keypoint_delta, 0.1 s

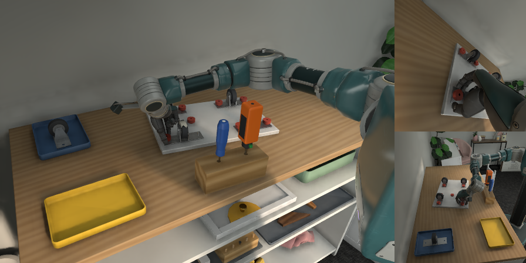R -88 519 786, 22 98 1, -3 0 100, 36, tips 15 22 124, 23 72 126, 7 72 125, -10 40 66, -22 39 60. Base. Camera 557, 1 54 84, 100 -3 0

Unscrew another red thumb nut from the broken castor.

R501502501499500504500500495t500501500i500498500m500500500l500500500 B500500500
